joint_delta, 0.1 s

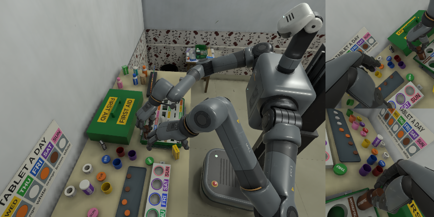R joints 69 12 -59 81 47 -66 30, 595 199 117, 3 2 -100, 68 73 4, 14, tips 17 31 123, 25 63 125, 6 62 124, -14 42 57. L joints 2 71 35 134 78 -100 33, 440 378 297, 0 0 -100, -100 0 0, 96, tips 17 13 122, 29 -106 123, 6 -107 125, -18 -107 121. Torso joints 583. Base. Camera 365 711 833, 19 -66 -73, -97 -25 -2

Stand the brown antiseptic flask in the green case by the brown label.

R489497492494491512500486t501509498i500495499m500495498r500500500 B500500500
